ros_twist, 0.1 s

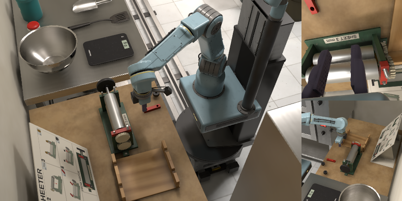R 475 254 155, 0 0 -100, -3 100 0, 31. Camera 659 1011 1197, -17 -59 -79, -95 30 -2

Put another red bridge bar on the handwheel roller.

twist: {linear: {x: -0.158, y: -0.146, z: -0.079}, angular: {x: 0.01, y: 0.03, z: 0.04}}
gripper: {position: 0.031}
